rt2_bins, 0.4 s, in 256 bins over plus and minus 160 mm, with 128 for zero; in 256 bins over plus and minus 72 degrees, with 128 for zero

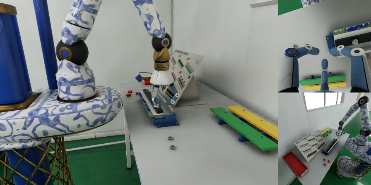R 386 -33 107, 0 0 -100, 70 72 0, 31, tips 0 -24 133, 20 11 132, -20 12 132. Base. Camera 176 -765 406, 15 94 -30, 98 -17 -4

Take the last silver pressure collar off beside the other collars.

0 130 193 125 129 128 105 201 128 128 128 128 128 128 128 128 128 128 128 128
